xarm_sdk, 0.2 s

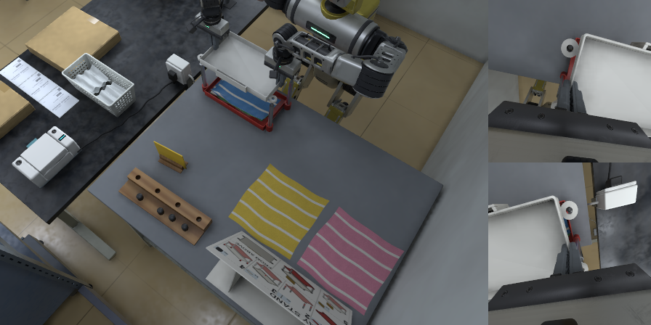R 314 -304 205, 0 0 -100, 7 -100 0, 3. L 295 -18 206, 0 0 -100, 7 -100 0, 3. Base. Camera 1001 428 1236, -34 -30 -89, -65 76 -1
right.set_servo_cartesian([313.8, -304.1, 205.5, -179.9, -0.1, 3.9])
right.set_gripper_position(20)
left.set_servo_cartesian([294.6, -17.8, 205.9, -179.8, 0.2, 4.0])
left.set_gripper_position(20)
base.move(0.0, 0.0, 0.0)

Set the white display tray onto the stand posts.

right.set_servo_cartesian([314.4, -305.0, 203.9, -179.9, -0.2, 3.8])
right.set_gripper_position(1)
left.set_servo_cartesian([295.2, -19.7, 204.3, -180.0, 0.2, 3.9])
left.set_gripper_position(2)
